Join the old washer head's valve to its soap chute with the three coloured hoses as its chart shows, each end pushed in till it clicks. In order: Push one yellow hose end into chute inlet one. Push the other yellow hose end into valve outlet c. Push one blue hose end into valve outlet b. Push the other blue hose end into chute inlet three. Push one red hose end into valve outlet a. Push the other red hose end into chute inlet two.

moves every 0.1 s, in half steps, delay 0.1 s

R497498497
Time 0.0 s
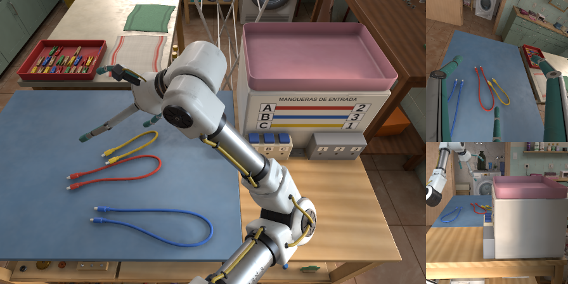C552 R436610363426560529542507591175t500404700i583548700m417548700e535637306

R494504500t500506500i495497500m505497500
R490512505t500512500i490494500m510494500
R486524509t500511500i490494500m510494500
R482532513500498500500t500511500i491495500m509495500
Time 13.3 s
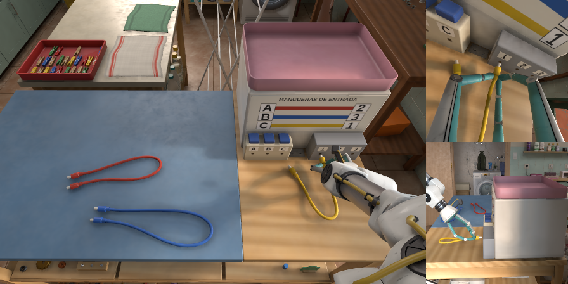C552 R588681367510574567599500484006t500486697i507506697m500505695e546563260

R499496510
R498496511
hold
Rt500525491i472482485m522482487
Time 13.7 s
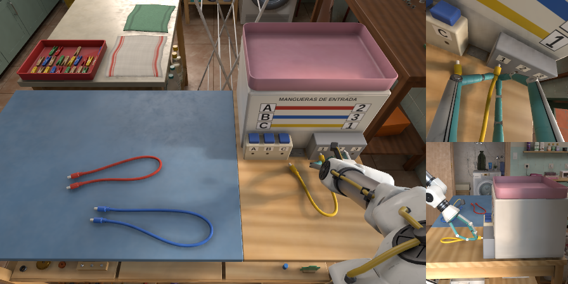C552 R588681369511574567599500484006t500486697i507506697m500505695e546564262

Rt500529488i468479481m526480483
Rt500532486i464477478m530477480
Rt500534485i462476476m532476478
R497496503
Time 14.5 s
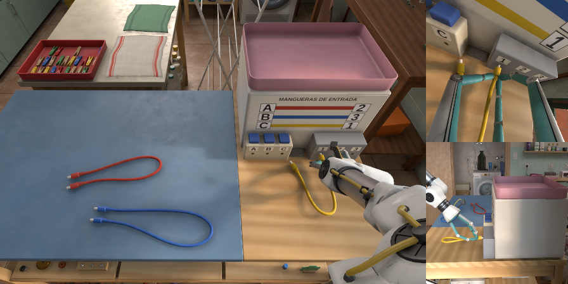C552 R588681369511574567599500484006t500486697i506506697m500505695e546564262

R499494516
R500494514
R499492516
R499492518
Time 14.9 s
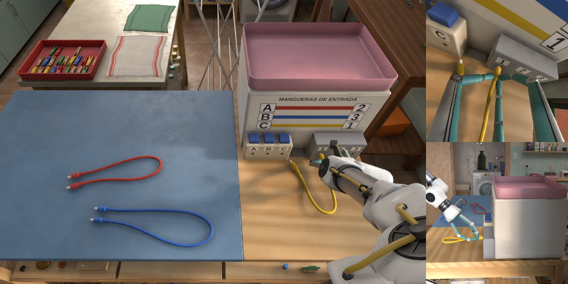C552 R588681370511574567599500484006t500486697i506506697m500505695e546564263

R501492520
R501492523
R501492523
R501490525t500533486
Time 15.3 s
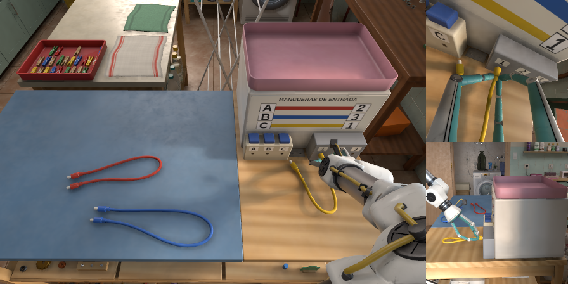C552 R588681371510574566599500484006t500487696i506506697m500506695e546565263

R501492523
hold
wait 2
R500492514
R499494510
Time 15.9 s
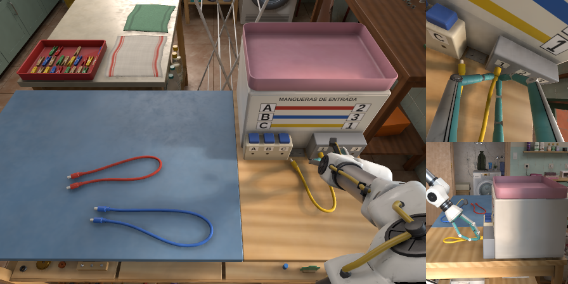C552 R588681372510574566599500484006t500487696i506506697m500505695e546565264

R499494501
R497496497
R497496497
Rt500532486i463476476m532476479
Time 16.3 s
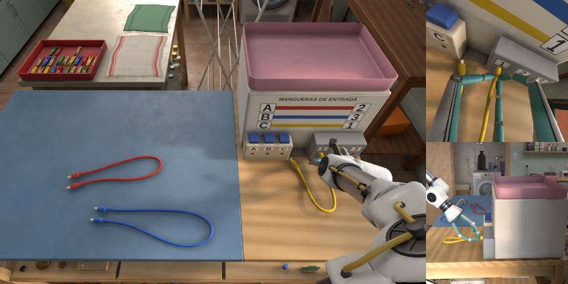C552 R588681372510574567599500484006t500487697i506506697m500505695e546565263

R499496501t500524491i473482485m521482487
R500496503t500508499i493494497m500494499
R502496504t500493502i511504502m483505504
R503496503t500495503m482505505
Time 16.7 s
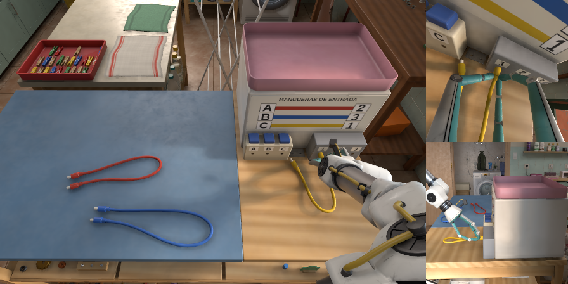C552 R588681372511574567599500484006t500485697i507506697m499505695e546565263

R503494503t500489502i515506502m477507504
R501490499t500494501i506503501m493503501
R498480487t500493500i505503501m496503500
R497466477t500498500m500501500
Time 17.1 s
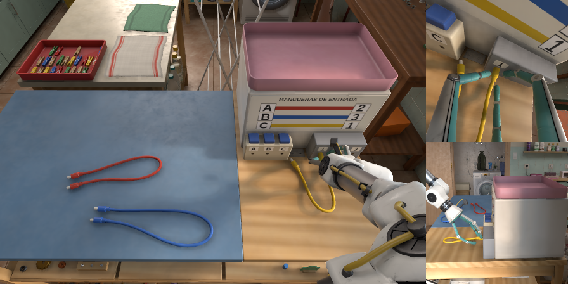C552 R589681372511573567599500484037t500475700i520512699m477512700e546565263

R496448466
R496440461t500501500
R498452468
R497472480
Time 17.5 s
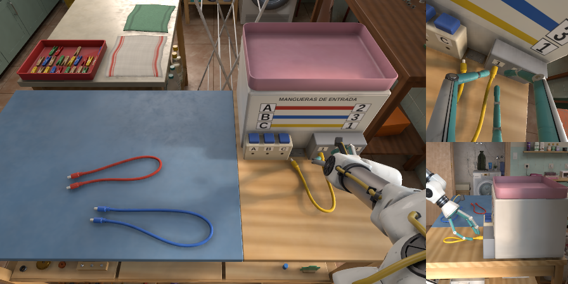C552 R589674368511573567599500484040t500473700i522513700m477513700e545561257

Rt500501500
hold
hold
hold
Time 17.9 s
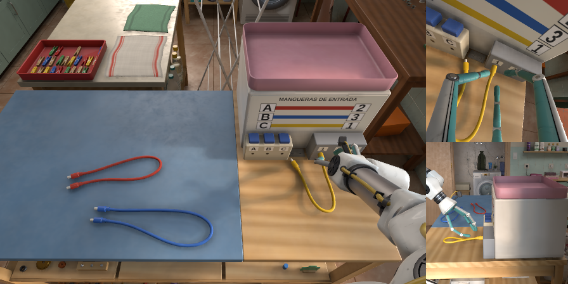C552 R589671366511573567599500484040t500474700i522513700m477513700e544559254

R477496501
R461496504500498500500
R451494506500486500500
R458494504501472499500
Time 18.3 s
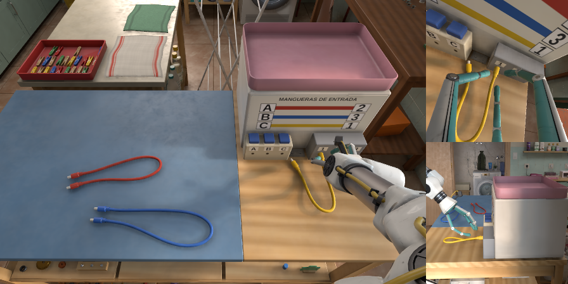C552 R584671366509574567599500486040t500474700i522513700m477513700e542557255

R468496502503462500500
R475498501504458501500
R475502504504458501500
R476502505503456500500
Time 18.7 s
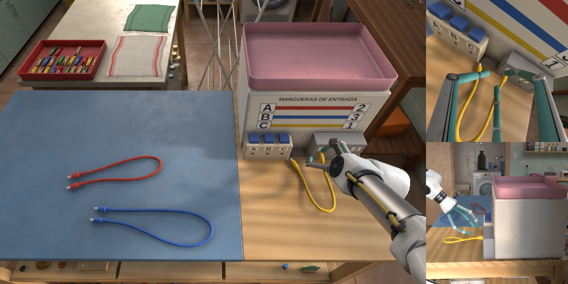C552 R579670367496573569600500506040t500474700i523513700m477513700e550567245

R473504505503456500500
R470504505503458500500
R462512505503466500500
R459516505501476501500
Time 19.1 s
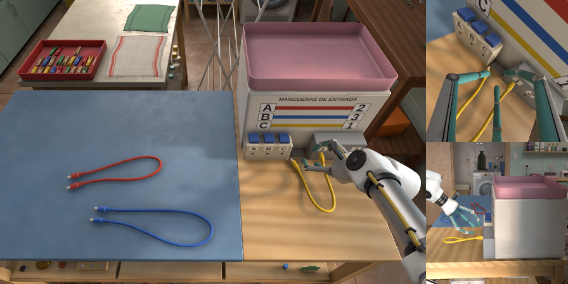C552 R573672368477571567595500532040t500474700i523513700m477513700e559586238

R466514504
hold
hold
hold
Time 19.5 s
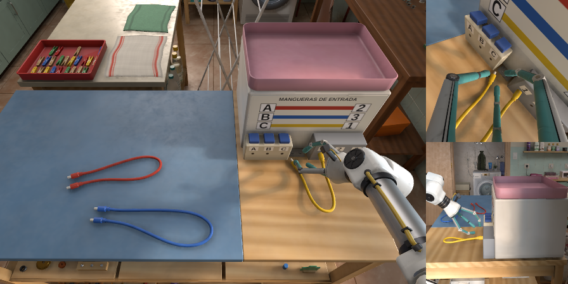C552 R569674369473571565593500538040t500474700i523513700m477513700e559589239

hold
R502516504
R503534511501500499500
R503548511
R502548510
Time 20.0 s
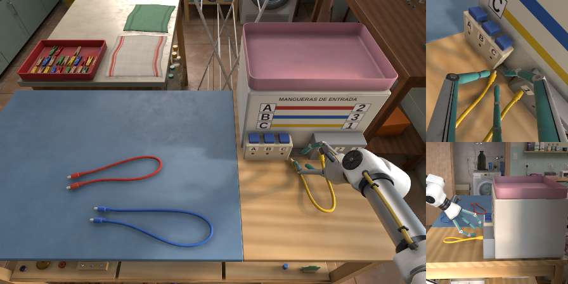C552 R569679370473571565593500538040t500474700i523513700m477513700e560592241

R500538503
R497530500
R499524499
R499522499t500503500i498499500m503499500
